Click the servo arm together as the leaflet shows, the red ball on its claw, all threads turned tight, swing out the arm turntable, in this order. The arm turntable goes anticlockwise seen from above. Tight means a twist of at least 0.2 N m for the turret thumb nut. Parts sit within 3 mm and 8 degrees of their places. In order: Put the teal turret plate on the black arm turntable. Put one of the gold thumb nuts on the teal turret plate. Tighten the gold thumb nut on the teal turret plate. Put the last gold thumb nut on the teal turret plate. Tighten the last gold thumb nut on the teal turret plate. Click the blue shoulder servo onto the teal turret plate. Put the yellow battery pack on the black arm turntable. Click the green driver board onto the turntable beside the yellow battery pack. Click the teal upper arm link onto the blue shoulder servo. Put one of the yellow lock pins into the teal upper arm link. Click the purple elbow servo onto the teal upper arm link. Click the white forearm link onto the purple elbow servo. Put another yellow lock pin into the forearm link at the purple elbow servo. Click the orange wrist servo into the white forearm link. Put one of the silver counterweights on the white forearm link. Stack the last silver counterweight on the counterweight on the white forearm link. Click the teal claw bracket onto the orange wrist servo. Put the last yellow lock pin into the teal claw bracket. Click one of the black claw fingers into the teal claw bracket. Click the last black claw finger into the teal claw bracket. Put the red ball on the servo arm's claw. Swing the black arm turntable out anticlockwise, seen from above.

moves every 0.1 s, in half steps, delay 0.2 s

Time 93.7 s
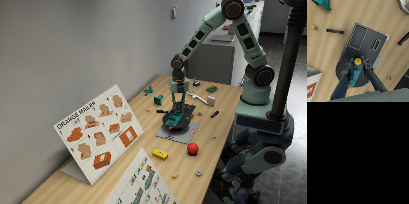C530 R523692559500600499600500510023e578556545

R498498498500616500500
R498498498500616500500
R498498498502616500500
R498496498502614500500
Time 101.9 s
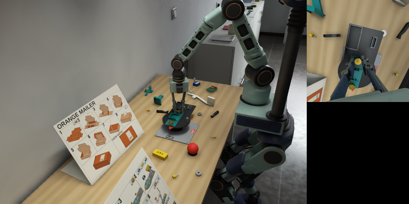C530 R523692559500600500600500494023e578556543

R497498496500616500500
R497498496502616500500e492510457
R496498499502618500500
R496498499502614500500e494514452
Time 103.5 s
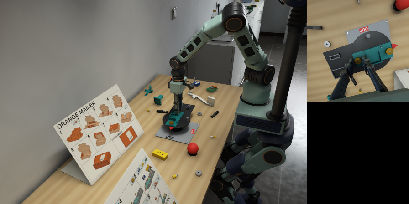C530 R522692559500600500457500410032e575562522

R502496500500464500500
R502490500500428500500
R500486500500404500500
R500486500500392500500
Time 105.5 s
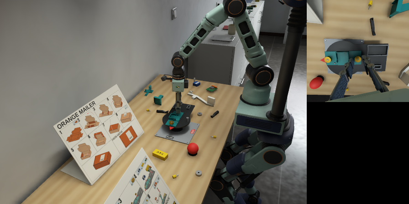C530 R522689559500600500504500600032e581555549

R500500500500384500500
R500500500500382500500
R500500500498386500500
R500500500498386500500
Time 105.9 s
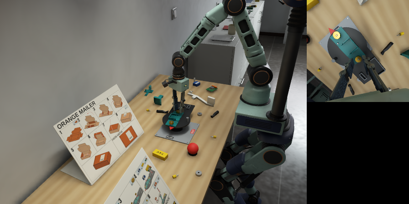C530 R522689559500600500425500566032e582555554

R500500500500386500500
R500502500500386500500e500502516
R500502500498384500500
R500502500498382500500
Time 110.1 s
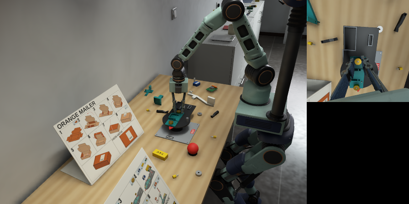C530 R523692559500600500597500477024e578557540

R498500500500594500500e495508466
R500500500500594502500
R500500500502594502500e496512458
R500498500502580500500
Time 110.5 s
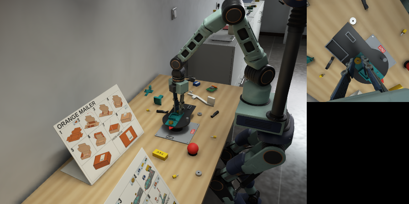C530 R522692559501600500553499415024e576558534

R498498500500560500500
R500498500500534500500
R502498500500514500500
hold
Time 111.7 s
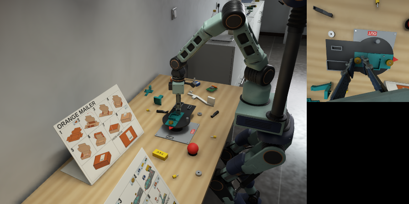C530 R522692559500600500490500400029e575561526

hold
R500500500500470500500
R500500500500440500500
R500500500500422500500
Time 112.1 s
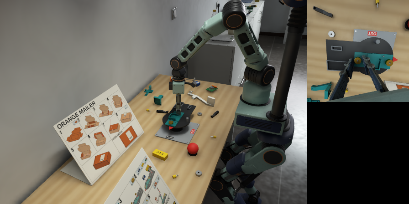C530 R523692559500600500493500400032e576560526

R500500500500414500500
R500500500500420500500
R500500500500434500468
R500500500500460500500
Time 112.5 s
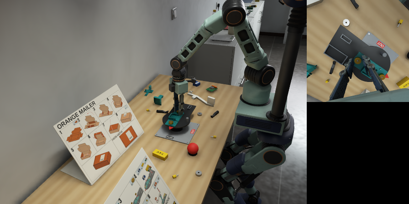C530 R522692559500600500550500414032e577559531

hold
hold
hold
hold
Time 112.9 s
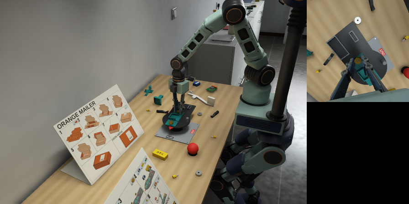C530 R523692559500600500570500429024e577558534

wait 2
R500500500500528500500
R498500500500556500500
R498498500500572500500
R500498500500578500500
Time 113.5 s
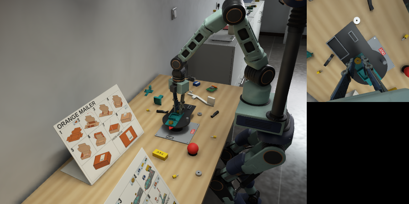C530 R523692559500600500564500424024e577558534

R500498500502572500500
R500498500502558500500
R500498500500536500500
R500498500
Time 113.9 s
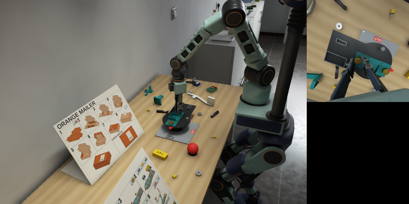C530 R522692559500600500516500401024e576560529

R502498500500504500500
R502498500500504500500
hold
hold
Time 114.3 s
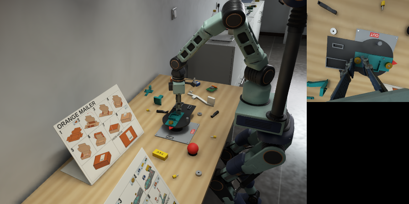C530 R522692559500600500500500400023e576560527

R500498500500518500500
R500498500500532500500
R500498500502526500500
R500498500500512500500
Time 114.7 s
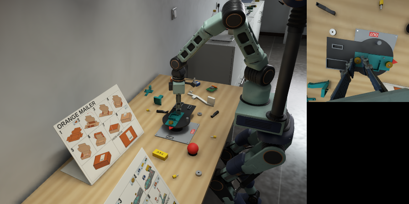C530 R522692559500600500494500400023e576560527

R500498500500506500500
hold
R500498500500504500500
hold
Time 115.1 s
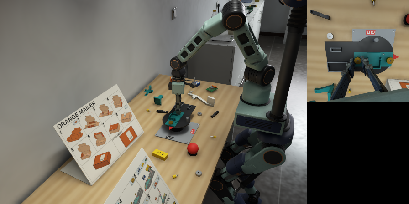C530 R522692559500600500482500402023e575561526

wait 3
R500496500
hold
hold
R500496500500502500510
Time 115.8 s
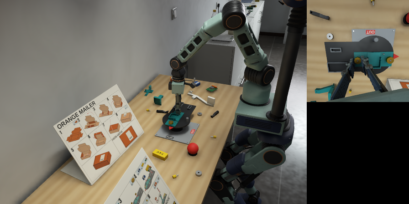C530 R522692559500600500481500402023e575561525

R500496498500502500509
hold
R502500500
hold
hold
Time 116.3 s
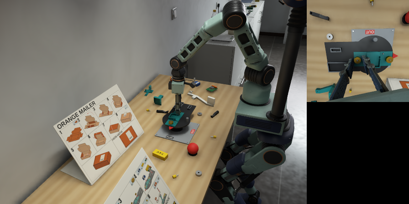C530 R522692559500600500481500402032e576561525

hold
hold
hold
R500502500
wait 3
R500478502500498500500
R503460510500494500500
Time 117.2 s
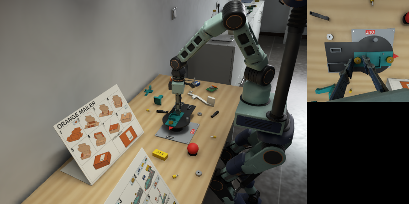C530 R522692559500600500481500402032e575561525

R512464529500482500500
R519482552500468500500
R529490579500452500500
R535492598500440498524
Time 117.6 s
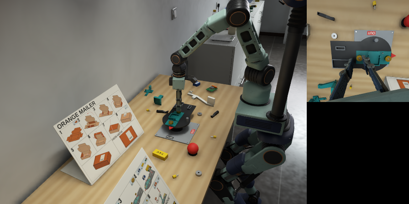C530 R524686562500600500487500401032e580558528

R541492613500432498500
R542492615500428500500
R544492617500424500500
R544494619500424500500
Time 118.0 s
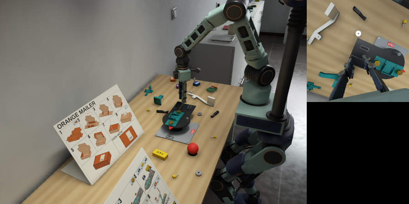C530 R531684582500600500529500404041e581555540

R544498619500426500500
R542502619500426500500
R544508617502426500500
R544514615502426500500
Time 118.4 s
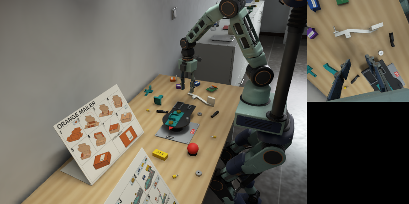C530 R540683608500600499576500435056e580556555

R542520615500426500500
R542526617500426500500
R544526615500428502500
R541524612502428502500e505538582
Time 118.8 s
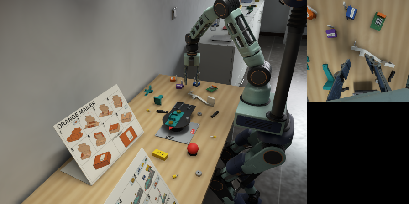C530 R549686634500600499599499486056e578561573

R541524608502430502500
R533522594502438500500
R529518581502450500500
R522514562502460502500
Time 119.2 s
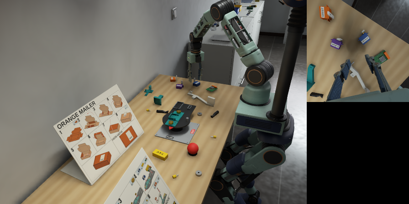C530 R558691658500600499592500539056e579569592

R516510540502472502500
R509504523502484500500
R504502512
hold
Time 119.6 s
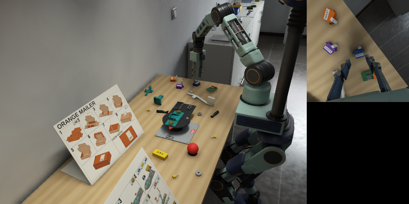C530 R564694673500600499576500565056e583576603

hold
R498500498
hold
hold
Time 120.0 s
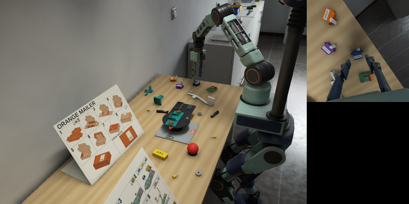C530 R564695674500600500574500567056e583576604

hold
R500518500
R502534500
R502540500
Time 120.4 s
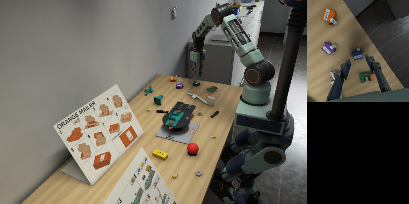C530 R564695674500600500574500567056e583576603

R500536500
R500526500
R502518500
R500508500
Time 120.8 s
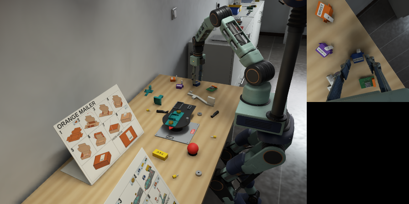C530 R564703674500600500574500567056e582580606

hold
hold
hold
R502500500500500502460
R502500500500500502460
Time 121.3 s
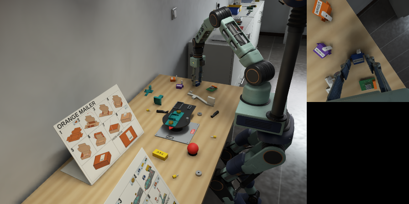C530 R564705674500600500574500567056e581581607

R500500500500500500460
R498500500500500500460
R500500500500500500460
hold
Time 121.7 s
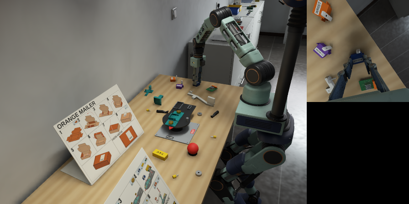C530 R564705674500600500574500567039e582581607

R500500500
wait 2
R498478498500498500500
R497456492500494500500
R490454473500480500500
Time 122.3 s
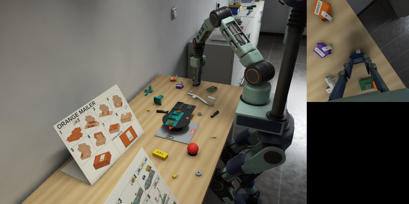C530 R564705674500600500574500567039e582581607

R481468452498462500500
R470472429498444498500
R464468416500432498500
R461468406500426500500
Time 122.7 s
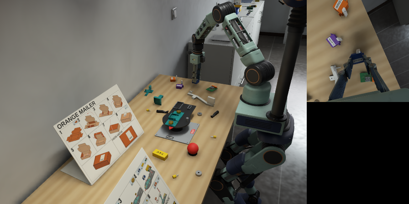C530 R561696666500600500558500581039e584574601

R463468404498424500500
R463472406496426501500
R461474404498424500500
R461478404498426500500
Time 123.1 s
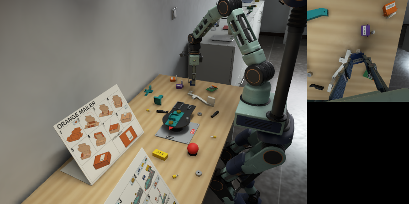C530 R554690649500600501513499599039e587564590

R461482404498426500500
R463486404498426500500
R461488402498426500500
R460488400498426500500
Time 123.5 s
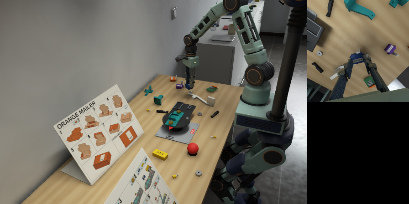C530 R545684625499600500450499587039e591557579

R460490400498424500500
R461490404498426500500
R461490402498426500500
R458490401498424500500
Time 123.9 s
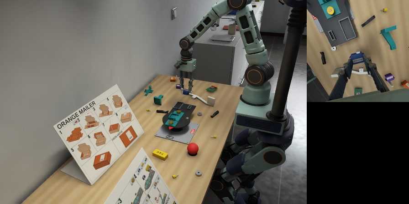C530 R537682606500600500414499552039e593554572

R461490402498426500500
R461490402498426500500
R460490400498424500500
R461492402498426500500
